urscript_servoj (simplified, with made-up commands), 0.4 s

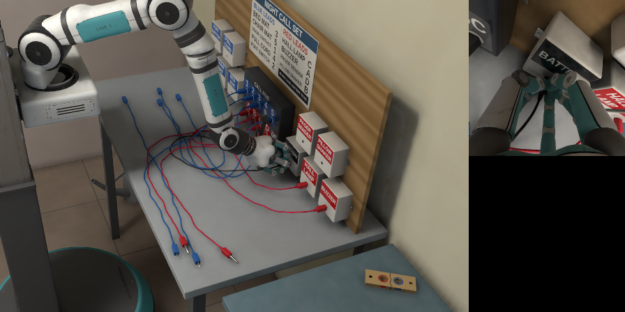R joints 28 62 102 -34 -41 119, 686 -228 64, 82 -1 -58, -20 -94 -26, 5, tips 0 -9 141, 7 -2 140, 5 7 141, -4 13 144, -11 -10 144. Torso joints 791. Base. Camera -98 -1507 1201, 35 72 -60, 92 -40 5
servoj([0.4883, 1.0844, 1.7836, -0.5979, -0.7177, 2.0830])
rq_move(247)
set_thumb([0.000, -0.009, 0.141])
set_index([0.007, -0.002, 0.140])
set_middle([0.005, 0.007, 0.141])
set_ring([-0.004, 0.013, 0.144])
set_little([-0.011, -0.010, 0.144])
set_torso([0.791])
set_base([0.000, 0.000, 0.0000])

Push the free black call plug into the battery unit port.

servoj([0.4896, 1.0833, 1.7798, -0.6043, -0.7319, 2.0777])
rq_move(243)
set_thumb([0.000, -0.011, 0.141])
set_index([0.009, -0.003, 0.140])
set_middle([0.006, 0.009, 0.141])
set_ring([-0.004, 0.014, 0.144])
set_little([-0.013, -0.010, 0.144])
set_base([0.000, 0.000, 0.0001])
